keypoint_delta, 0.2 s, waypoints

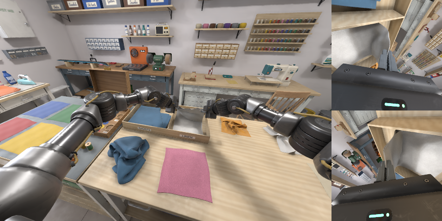R 258 437 627, -20 62 76, -16 74 -65, 3. L 86 437 670, 53 62 58, 16 -74 65, 3. Base. Camera 1448, 0 57 82, 100 0 0

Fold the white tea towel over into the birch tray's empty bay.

R501511498498512492500504496 L501511499497512491498504496 B500500500
